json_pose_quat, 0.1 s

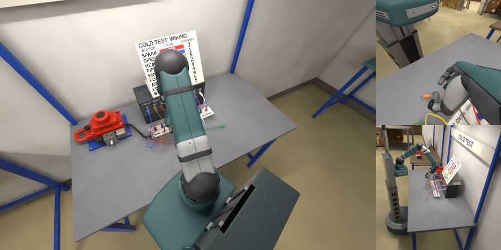R 372 -202 148, -49 -37 -79, -20 93 -31, 12, tips 18 28 106, 17 66 107, 7 43 74. Base. Head -46 54. Camera -8 121 849, 42 -42 -80, -71 -70 0
{"arm": {"position": [0.372, -0.202, 0.148], "rotation": [0.273, 0.055, -0.944, 0.179], "gripper": 0.012, "thumb": [0.018, 0.028, 0.106], "index": [0.017, 0.066, 0.107], "middle": [0.007, 0.043, 0.074]}, "base": [0.000, 0.000, 0.000], "head": [-0.795, 0.936]}

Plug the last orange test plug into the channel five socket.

{"arm": {"position": [0.360, -0.195, 0.125], "rotation": [0.241, 0.171, -0.947, 0.124]}, "head": [-0.794, 0.936]}
